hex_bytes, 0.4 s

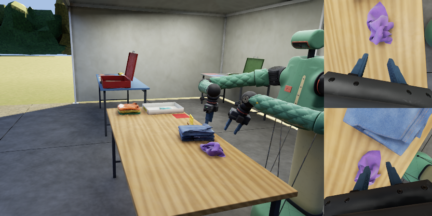R 322 470 1486, -6 100 6, 62 -1 78, 40. L 404 452 1267, -34 92 22, 93 36 -8, 49. Base. Camera 644, 1 25 97, 100 -3 0

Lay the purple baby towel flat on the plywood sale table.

7B87BD96C7E3884837A9B79888491D9C1961A2F963800800800
